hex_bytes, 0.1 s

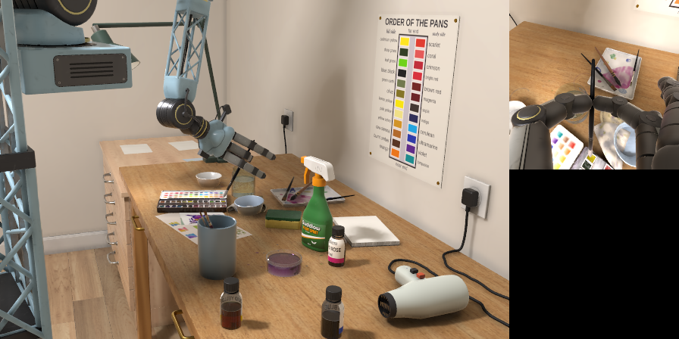R -23 426 1621, 67 56 49, 58 1 -81, 0, tips 0 -15 158, 30 102 172, 0 8 160, -30 103 172. Base. Camera 566, 0 27 96, 100 -1 0

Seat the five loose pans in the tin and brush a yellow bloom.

7E4807816800800800FFF800800800800800800800800800800800800800800800
